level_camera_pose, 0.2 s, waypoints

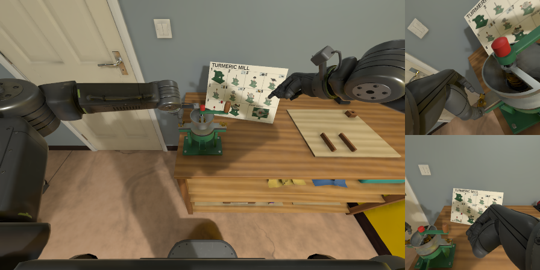R 200 233 348, -60 77 21, 34 1 94, 0, tips 18 37 67, 15 40 105, 5 37 62, -8 34 56, -19 33 50. L -91 404 440, 1 100 0, 7 0 -100, 23, tips 13 -14 105, 13 -64 106, 5 -36 62, -8 -34 55, -18 -34 49. Base. Head 0 49. Camera 597, 0 76 65, 100 0 0
R550558337440577521534501594000t500500500i500500500m500500500r500500500l500500500 L477601360501600500507500400023t500500500i500500500m500500500r500500500l500500500 B500500500 E500500

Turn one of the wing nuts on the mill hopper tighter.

R550558337440577521534501594001i500499500l500500501 L477603360500600500491500400023
